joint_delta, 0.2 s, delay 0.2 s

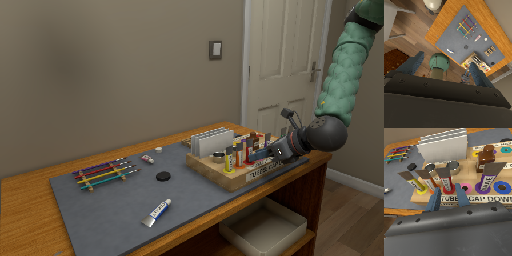R joints 47 73 -112 133 -31 -80 120, 470 -392 90, 83 -22 -51, -26 -97 -1, 35. L joints 106 20 -90 82 -76 97 -117, 841 -36 624, 0 0 -100, 0 -100 0, 110. Torso joints 873. Camera 327 302 403, 44 -84 -31, -89 -45 -3

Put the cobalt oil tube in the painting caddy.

R550555529581607588379500 L500500500498500500499500
